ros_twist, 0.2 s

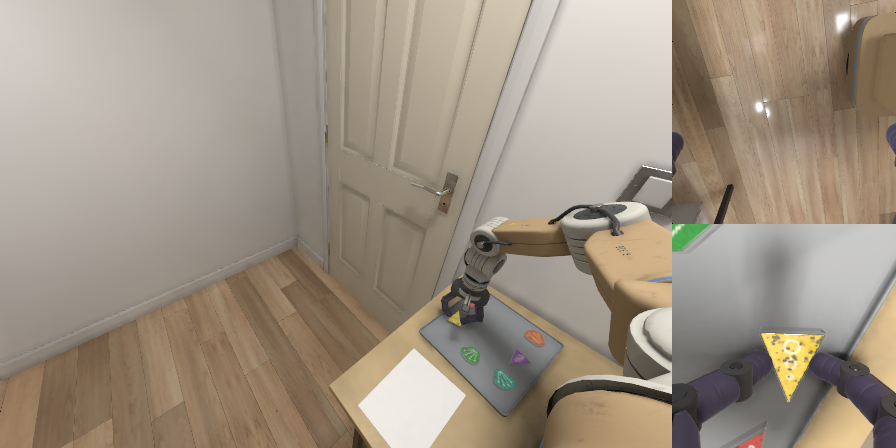R 308 -582 19, 0 0 -100, 91 41 0, 23, tips 0 -16 145, 0 24 146. L 135 615 339, 0 0 -100, 0 -100 0, 126, tips 0 75 146, 0 -74 147. Base. Head -30 35. Camera 94 -44 675, 71 -41 -58, -50 -87 0

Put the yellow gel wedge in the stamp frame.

right_twist: {linear: {x: 0.000, y: 0.000, z: 0.000}, angular: {x: 0.00, y: 0.00, z: 0.00}}
right_gripper: {position: 0.007}
right_thumb: {thumb_x: 0.000, thumb_y: 0.000, thumb_z: 0.000}
right_index: {index_x: 0.000, index_y: 0.000, index_z: 0.000}
left_twist: {linear: {x: 0.000, y: 0.000, z: 0.000}, angular: {x: 0.00, y: 0.00, z: 0.00}}
left_gripper: {position: 0.126}
left_thumb: {thumb_x: 0.000, thumb_y: 0.000, thumb_z: 0.000}
left_index: {index_x: 0.000, index_y: 0.000, index_z: 0.000}
cmd_vel: {linear: {x: 0.000, y: 0.000}, angular: {z: 0.00}}
head: {pan: 0.00, tilt: 0.00}
